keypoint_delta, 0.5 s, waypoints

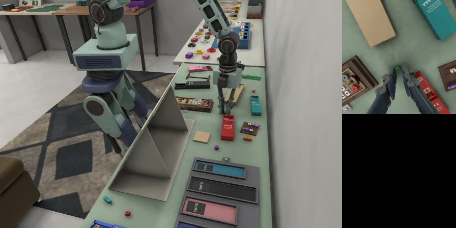R 189 566 844, 1 100 0, 82 -1 -57, 15. Base. Camera 588, -3 56 83, 100 6 0

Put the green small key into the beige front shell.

R500493500496500503504500497
